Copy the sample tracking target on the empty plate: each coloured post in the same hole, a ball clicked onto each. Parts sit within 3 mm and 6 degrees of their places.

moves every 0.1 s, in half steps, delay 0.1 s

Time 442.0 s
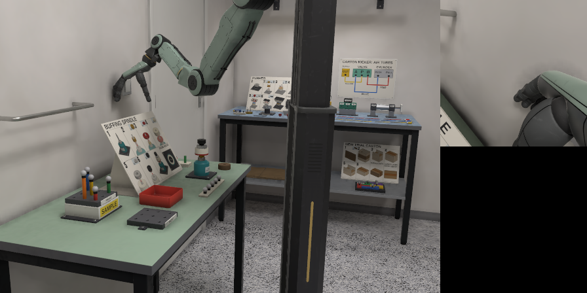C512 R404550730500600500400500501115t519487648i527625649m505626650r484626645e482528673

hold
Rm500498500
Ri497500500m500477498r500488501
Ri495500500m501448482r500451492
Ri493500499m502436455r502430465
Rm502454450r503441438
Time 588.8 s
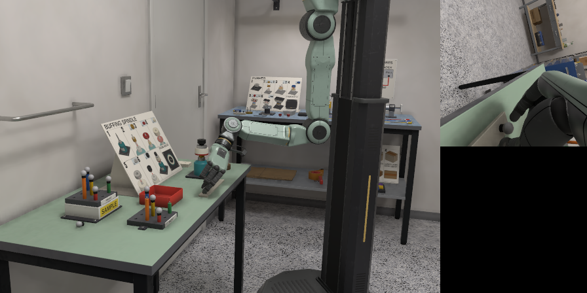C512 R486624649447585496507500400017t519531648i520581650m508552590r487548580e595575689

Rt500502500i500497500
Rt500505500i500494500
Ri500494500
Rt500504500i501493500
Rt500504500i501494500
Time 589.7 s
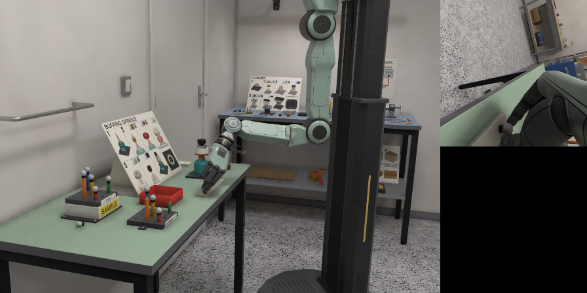C512 R486624649447585496507500400005t519537649i521570651m508552590r487548580e595575689

Rt501506498m500499496r500500496
Rt501509498i501493498
R500502500m500500496r500500496
Ri501492499m500500496
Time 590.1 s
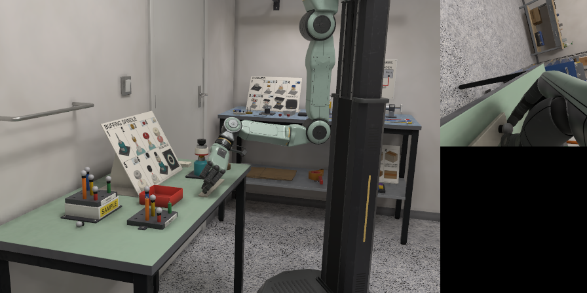C512 R486624649447585496507500400003t519538648i521570650m508552585r487548575e595575689

Ri501491498m500500496r500500497
Rm500500496r500501497
Rr500501497
Rm500501497
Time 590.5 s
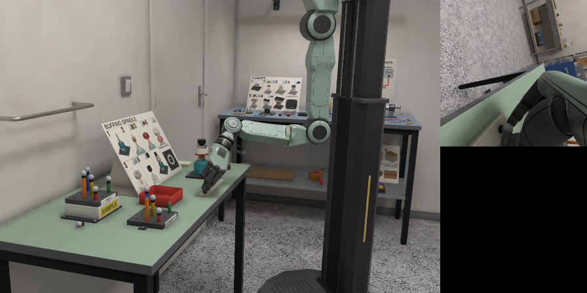C512 R486624649447585496507500400004t519538649i521570651m508552581r487549572e595575689

Rr500501498
R500494500
R499482497
R493474486
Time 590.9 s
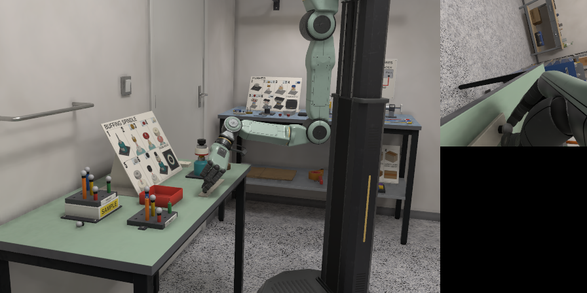C512 R486622648447585496507500400004t519538649i521570651m508553578r487550569e595575689

R487472470500498500500
R474478442500494500500
R464486416500492500500
R459486403500492500500
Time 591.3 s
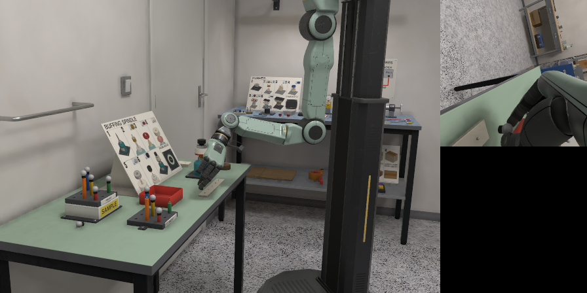C512 R480617634447585494512501401004t519538649i521570651m508553578r487550569e587575688

R457484402500492500500
R457480402499492502500
R459478403499492502500
R459478403497490501500
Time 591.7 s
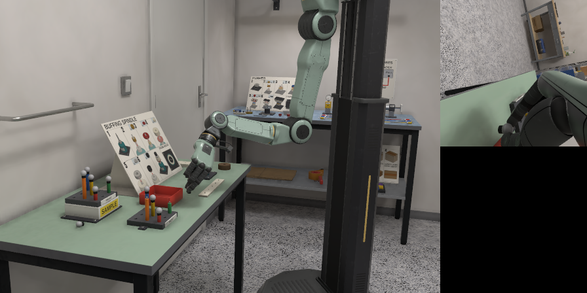C512 R471614615447585492516501401004t519538649i521570651m508553578r487550569e571573681

R459476403497490501500
R460474404499492502500
R463476411499492502500
R473496436499494502500
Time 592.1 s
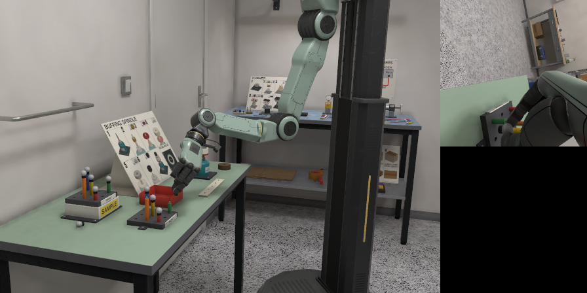C512 R462608594447584489523501403004t519538649i521570651m508553578r487550569e556568670

R483516465
R494516487497498501500
hold
hold
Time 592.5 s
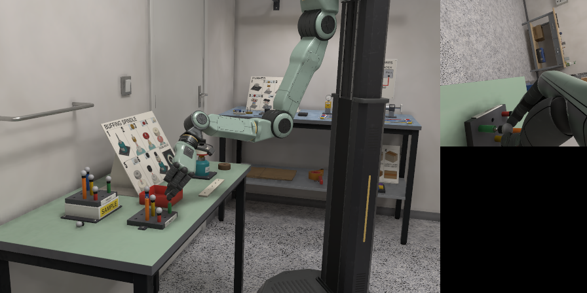C512 R460611589447584487524501403004t519538649i521570651m508553578r487550569e553566667

hold
R500504500
R500508500
R500510500
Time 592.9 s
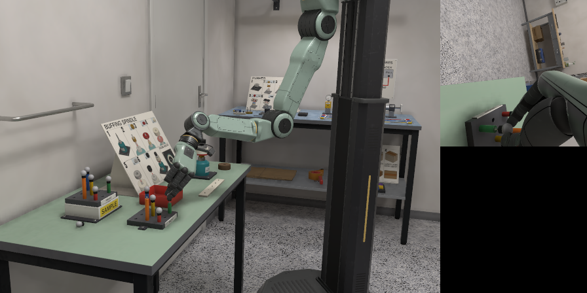C512 R460612589447584487524500403004t519538649i521570651m508553578r487550569e553566667

R500510500
hold
hold
hold
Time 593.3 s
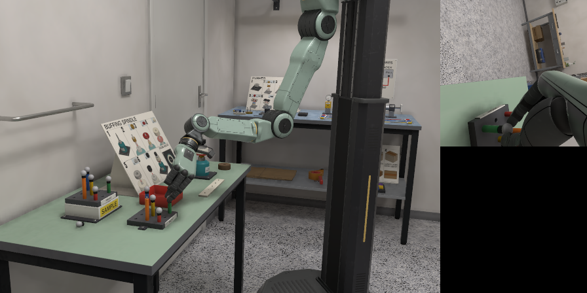C512 R460613589447584487524500403004t519538649i521570651m508553578r487550569e553566667

R501504503498500499500t503513497i502487496
R501506503494500498500t503520494i503481493m500501500r500501500
R499510502494500498500t504522493i504479492m500501499r500501499
R499516502494500498500i504478491m500501498
R501522503r500501499
